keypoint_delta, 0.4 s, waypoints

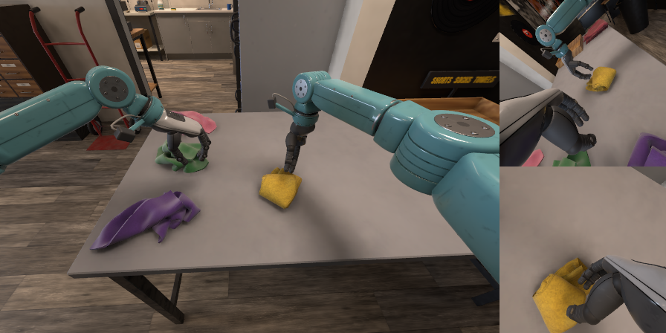R 111 389 415, -25 73 -64, 26 69 68, 43, tips 15 18 124, 21 76 125, 4 76 125. L -147 327 384, 0 100 0, -89 0 -46, 26, tips 15 -26 124, 21 -67 125, 4 -67 125. Base. Head 0 43. Camera 1280, 0 68 73, 100 0 0

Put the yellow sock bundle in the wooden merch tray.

R488445464514565554531530583t500500500m500501500 L500500500504500502496500498t500499500i500500500m500500500 B500500500
